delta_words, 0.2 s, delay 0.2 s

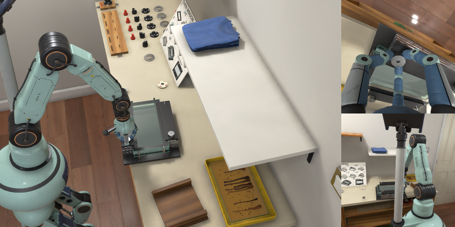R -234 1401 1151, 0 100 0, -14 0 99, 22, tips 0 -18 146, 17 8 146, -16 10 146. Base. Camera 1491, -2 73 68, 100 3 0

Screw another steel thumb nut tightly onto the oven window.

R right 0 cw 51 close 15t500519489i473486483m524484483 B500500500
